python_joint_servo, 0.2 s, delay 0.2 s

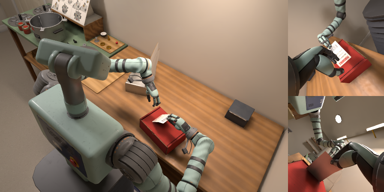R joints 8 33 -5 100 155 -85 -63, 377 -155 159, 14 88 -46, -3 47 88, 0, tips 12 35 104, 15 43 105, 4 42 105. L joints 62 30 -49 99 113 -88 -6, 402 -29 169, -1 -3 -100, 20 98 -3, 26, tips 13 -20 104, 18 -58 105, 3 -59 106. Torso joints 324. Base. Camera -190 -417 1005, 53 40 -75, 63 -78 4
right.servo_j([0.136, 0.571, -0.087, 1.742, 2.705, -1.484, -1.107])
right.gripper.move(0.000)
right.move_thumb(0.012, 0.035, 0.104)
right.move_index(0.015, 0.043, 0.105)
right.move_middle(0.004, 0.042, 0.105)
left.servo_j([1.077, 0.523, -0.861, 1.720, 1.969, -1.536, -0.111])
left.gripper.move(0.026)
left.move_thumb(0.013, -0.020, 0.104)
left.move_index(0.018, -0.058, 0.105)
left.move_middle(0.003, -0.059, 0.106)
torso.move(0.324)
base.move(0.000, 0.000, 0.000)

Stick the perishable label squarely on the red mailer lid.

right.servo_j([0.116, 0.574, -0.080, 1.673, 2.754, -1.558, -1.145])
right.move_thumb(0.013, 0.051, 0.097)
right.move_index(0.017, 0.029, 0.099)
right.move_middle(0.004, 0.036, 0.102)
left.servo_j([1.079, 0.406, -0.915, 1.659, 1.857, -1.479, -0.097])
left.gripper.move(0.027)
left.move_thumb(0.013, -0.020, 0.105)
left.move_index(0.018, -0.059, 0.105)
